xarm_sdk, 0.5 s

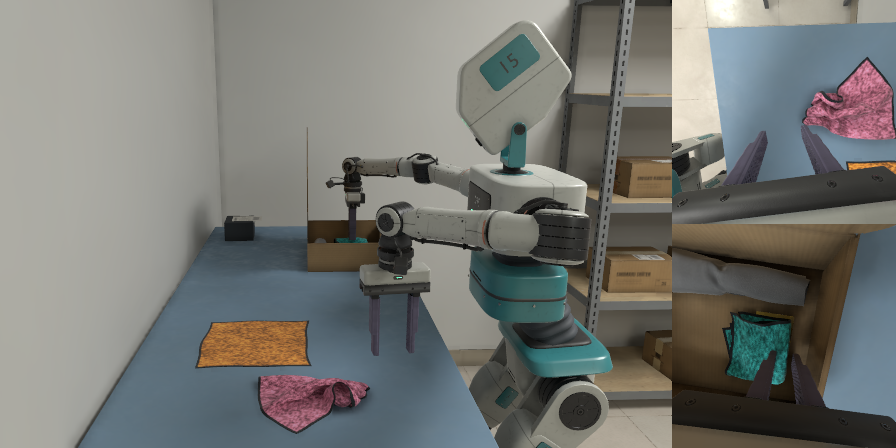R 417 -702 49, 0 4 -100, 2 -100 -4, 28. L 388 334 98, 0 0 -100, 99 14 0, 60. Base. Camera 527 1413 611, -2 -97 -24, -100 2 0
right.set_servo_cartesian([417.0, -701.5, 49.4, -177.6, -0.1, 1.0])
right.set_gripper_position(183)
left.set_servo_cartesian([388.2, 334.4, 97.8, -180.0, -0.1, 98.2])
left.set_gripper_position(397)
base.move(0.0, 0.0, 0.0)

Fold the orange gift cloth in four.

right.set_servo_cartesian([417.1, -696.7, 78.2, -179.4, -0.1, 1.1])
